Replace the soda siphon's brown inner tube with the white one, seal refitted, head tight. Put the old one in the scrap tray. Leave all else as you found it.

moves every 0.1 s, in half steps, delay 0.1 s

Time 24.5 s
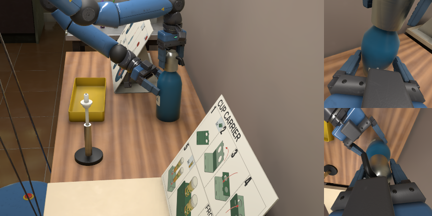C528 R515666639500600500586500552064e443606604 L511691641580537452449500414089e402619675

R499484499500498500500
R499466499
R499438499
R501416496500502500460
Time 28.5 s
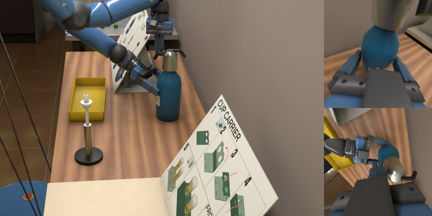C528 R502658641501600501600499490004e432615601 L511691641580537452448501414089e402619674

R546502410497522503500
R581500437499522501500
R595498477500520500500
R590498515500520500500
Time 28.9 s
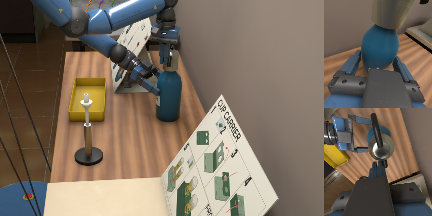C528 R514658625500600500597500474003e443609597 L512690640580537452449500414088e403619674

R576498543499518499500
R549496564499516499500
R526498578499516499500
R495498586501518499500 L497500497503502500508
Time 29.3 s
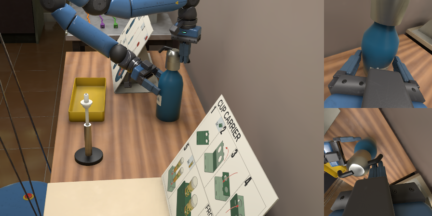C528 R528658635499600499592501461004e456590607 L512690642580537453450499414087e402619675

R463496587501520499500
R444500563500516500500
R504498487500498500500 L499498499500500500500
hold
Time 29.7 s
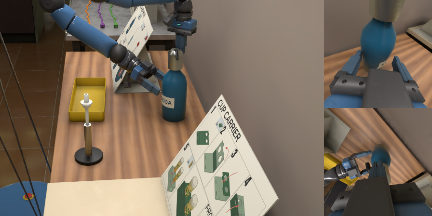C528 R522658650500600499587500451004e454589612 L511691642580537453450500414085e401620675

hold
hold
L500500500
R497502500
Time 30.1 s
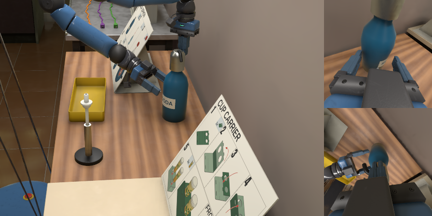C528 R526658646500600500589500454004e455588611 L511691641580538454450500413085e402619675

hold
hold
hold
R504500501503500497540 L504486499497500494508
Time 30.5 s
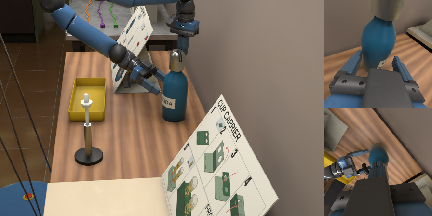C528 R526658646500600499589500454004e455588611 L511691642580537453450500414085e402619675

R507500510503500494540 L510470499494502489500
R511500520504500493540 L514452500490502484500
R514498523504498493540 L517442500487502479500
R510498516501498496540 L514450500489502480500
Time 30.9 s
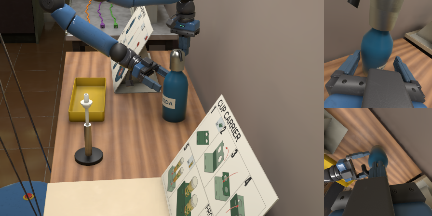C528 R528658649504600502589497454016e456587612 L514683641583527451449500414093e401620675

R503500506501500499540 L511464500493500487500
R500498500500500500530 L506482497496500493500
R499500499500500500500 L500494497
hold
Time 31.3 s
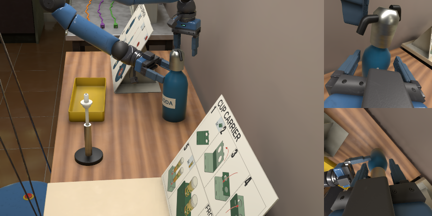C528 R529658650505600503589497454068e456586612 L516677641584517449448500414093e402619676

hold
hold
hold
R500498500 L500498500
Re499514499 Le484520501
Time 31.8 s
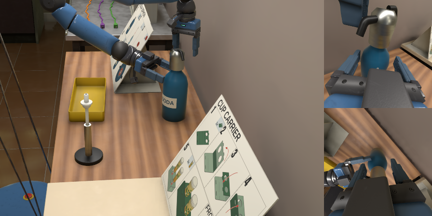C528 R529658650505600503589497454068e456586612 L516677641584517449448500414093e402619676

Re497528497 L500498500e473536501
Re496536499 Le470546501
Re499536499 Le473546501
Re499534499 Le476544501
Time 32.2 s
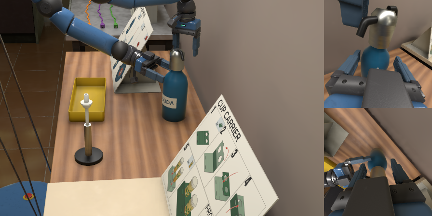C528 R529658650505600503589497454068e455593612 L516677641584517449448500414093e396628676

Re499528499 L500500500e482536501
R500500500 Le489524500
hold
hold
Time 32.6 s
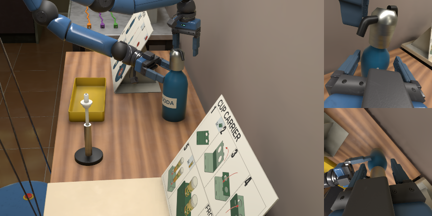C528 R529658650505600503589497454068e455598612 L516677641584517449448500414093e394634676

hold
hold
R500500500500500500460 L514502494
R500500500500500500460 L531506489499500501500
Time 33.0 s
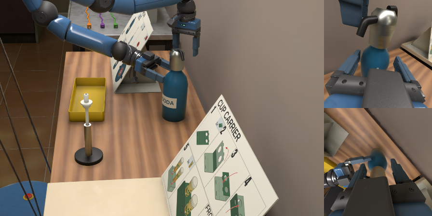C528 R529658650505600503589497454068e455597612 L516677641584517449448500414093e395633676

R500500500500500500460 L535508485
L528512483
R499500499500500500460 L516508490
R499500499500500500467
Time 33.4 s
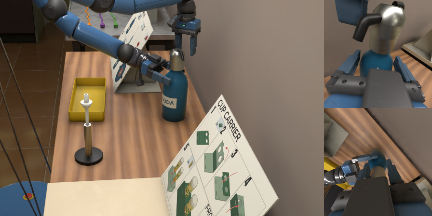C528 R529658650505600503589497454032e455598612 L523679638584517449448499414093e406626674

L499498501
L497498500501498501485
R499498501 L500500500
L500500500500500500500
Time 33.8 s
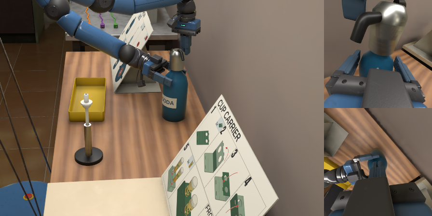C528 R529658650505600503589497454003e455598612 L523679638585518450449500414093e405627674

hold
hold
hold
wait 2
R497500503500506503500
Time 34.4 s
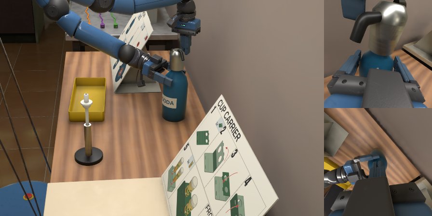C528 R529658650505600503589497454003e455598612 L523679638585518450449499414090e405627674

R493500507499514504500
R484502513497524506500
R473502515496532507500
R456500510497528506500
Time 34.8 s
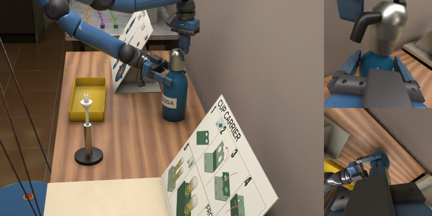C528 R526658652502600501582499442003e455596614 L523679638585518450449499414090e405627674

R438500500500522503500
R429500488501522501500
R428500459500524500500
R435500429500528500500
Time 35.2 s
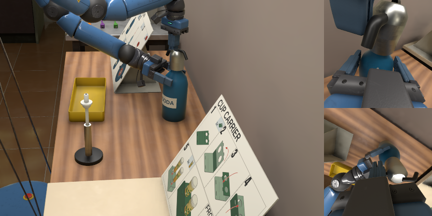C528 R514658651501600501569500428003e443613609 L523679638585518450449500414090e405627674

R465502408501530499500
R503500398501530499500
R546500410500530503500
R575502434497530506500
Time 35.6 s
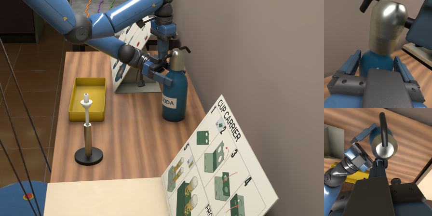C528 R509658632502600502551500414002e440621599 L523679638585518450449500414090e405627674

R591500472497528503500
R595498508499528501500
R575496533500524500500
R548496551500520497500
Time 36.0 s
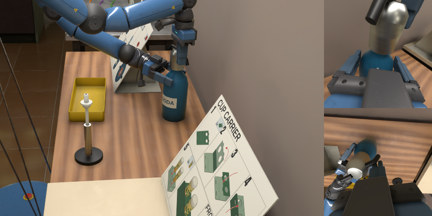C528 R529658628499600500532500405003e456603601 L523679638585518450449499414090e405627674

R534498560500518497500
R514496571501522496500
R485498590503526497500
R457500585501528499500
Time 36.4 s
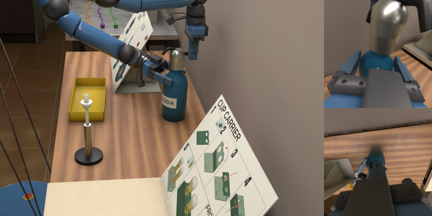C528 R534658642501600500516500401002e460589611 L523679638585518450449499414090e405627674

R433500560500526500500
R421504533500524503500
R417504501500524506500
R417504475500524503500
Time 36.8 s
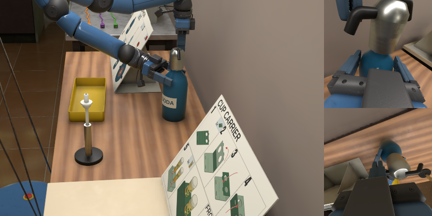C528 R520657653501600500496500400003e449605613 L523679638585518450449499414089e405627674

R427504446500524500500
R444502418503528497500
R481500401501530499500
R519502400500530503500
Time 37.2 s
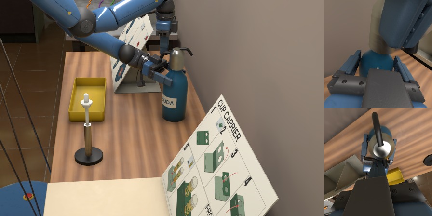C528 R507657640503600502476502403003e437621602 L523679638585518450449500414089e405627674

R554502418499530504500
R582502450497528506500
R589500485499528504500
R578498519499524501500
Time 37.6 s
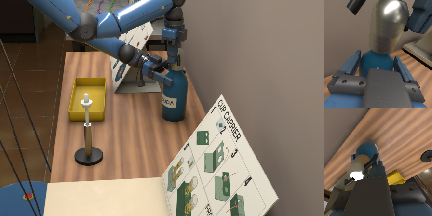C528 R521657626500600500455500411003e449612599 L523679638585518450449499414089e405627674

R566498541499522499500
R548496568501526496500
R524496592503528494500
R488498599501528499500
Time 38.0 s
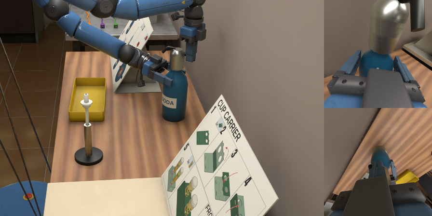C528 R534657637501600501438501422003e460592608 L523679638585518450449499414089e405627674

R454500590499528501500
R440502562499526501500
R439496532501520501500
R458466511501520501500
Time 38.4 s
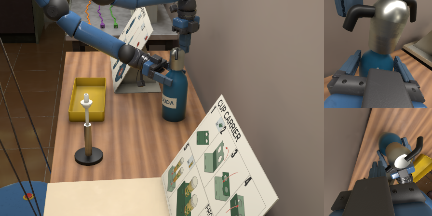C528 R524657653500600500423500436003e453598614 L523679638585518450449499414089e405627674

R480436497500524500540
R496438465500526500540
R502460434500528503540
R502482431500524503540
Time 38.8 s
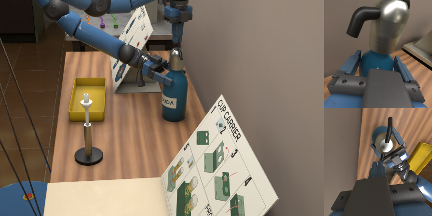C528 R520646649501600500413501451007e451604610 L523679638585518450449499414089e405627674

R502492445500516500540
R500498469500508500539
hold
hold
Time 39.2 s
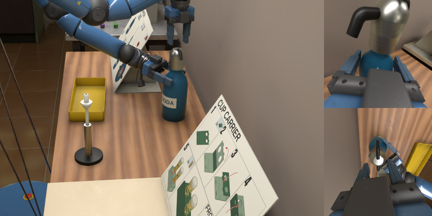C528 R521644639500600501408501461065e451607606 L523679638585518450449499414089e405627674

R500500500
R500502500
R501518499
R500540500
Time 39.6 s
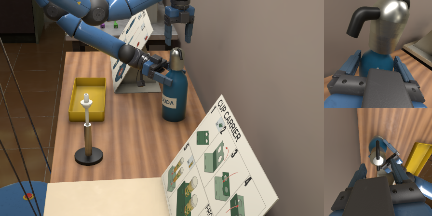C528 R521645639500600501408500460068e450607606 L523679638585518450449499414089e405627674

R500562500
R500576500
R500568500
R499550499
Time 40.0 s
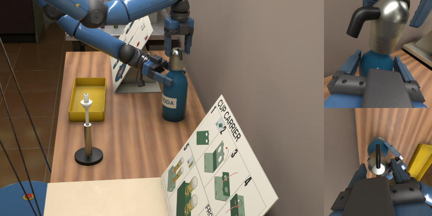C528 R521659639500600500408500460068e449610605 L523679638585518450449499414089e405627674

R500526500499500499500
R500508500
hold
R500498500500500500478
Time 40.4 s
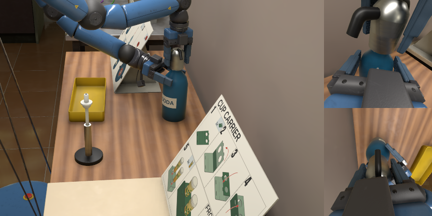C528 R521664639500600500408500460068e448610605 L523679638585518450449499414089e405627674

hold
hold
R500500500
hold
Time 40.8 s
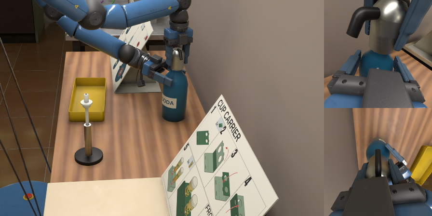C528 R521664639500600500408500460054e448610605 L523679638585518450449499414089e405627674

hold
R500500500500494500500
R500498500500458500500
R500498500500416500500
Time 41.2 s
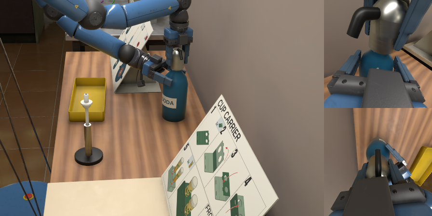C528 R521664639500600500414500448054e448610605 L523679638585518450449499414089e405627674

R500496500500396500500
R500496500500392500500
R500496500500394500500
R500496500500398500500
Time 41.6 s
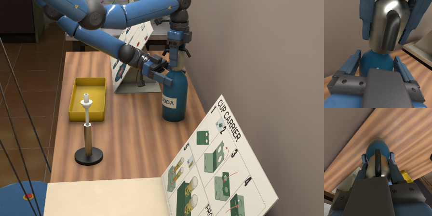C528 R521663639500600500478500402054e448610605 L523679638585518450449499414089e405627674

R500496500500432500500
hold
hold
hold
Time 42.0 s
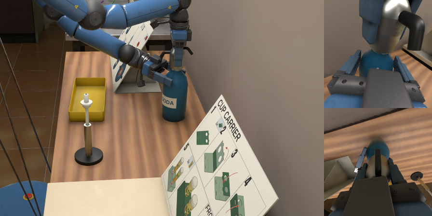C528 R521663639500600500508500400054e448610605 L523679638585518450449499414089e405627674

R500484500
R500468500
R500454500
R496452496
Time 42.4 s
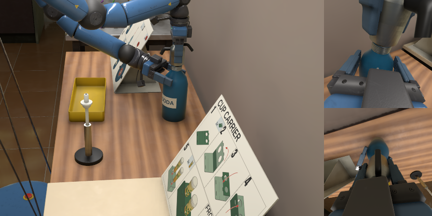C528 R521657639501600500508500400054e449609606 L523679638585518450449499414089e405627674

R482462476503500494500
R464478452506498486500
R449500435506498483500
R445522428504500487500
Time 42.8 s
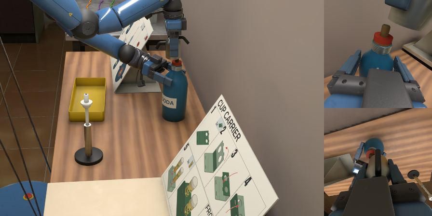C528 R514652630510599504509503400054e439621599 L523679638584518449449499414089e405627674

R451552433
R459574445497500506500
R464586452496500510500
R463588455494500511500
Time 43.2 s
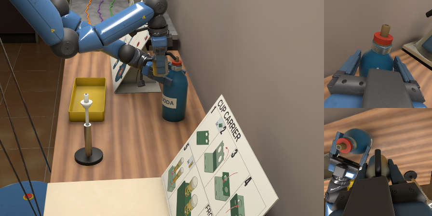C528 R504667617508600503509502400054e427631590 L523679638584518450449499414089e405627674

R466590457496500510500
R471592462497500508500
R478596472499500507500
R487598482499500504500
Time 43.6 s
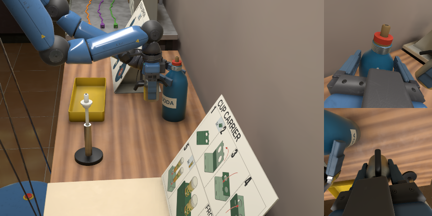C528 R498688609501600501509501400054e420635586 L523679638585518450449499414089e405627674

R493600490499500501500
R497600497
R500586500
R500568500
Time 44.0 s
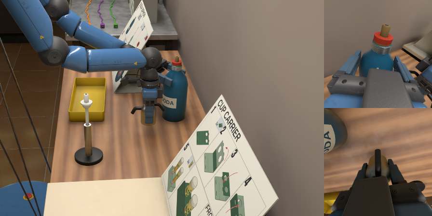C528 R497710608500600500509500400054e421634586 L523679638585518450449499414089e405627674

R501546501
R501528501500500500500
R499514501
hold
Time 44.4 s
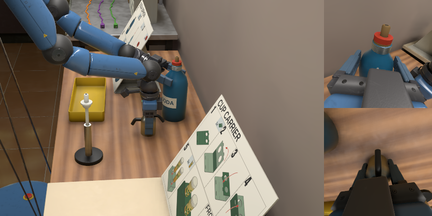C528 R497717608500600500509500400054e424633587 L523679638585518450449499414089e405627674

hold
R500498500
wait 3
R500500500500500500510 L501500499500500500510
hold
hold
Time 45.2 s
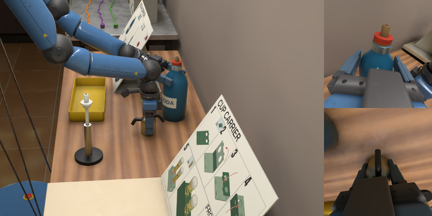C528 R497717608500600500509500400054e424633587 L523679638585518450449499414089e406627674

hold
hold
L500498500
R500496500 L496496501
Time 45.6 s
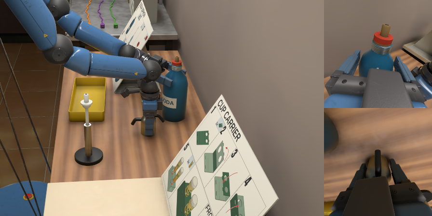C528 R497717608500600500509500400064e424633587 L523679638584518450449499414094e406627674

R497480500 L487490507
R497460500 L476480515
R497436500 L459466527
R500416500500500500482 L449454531500500500460
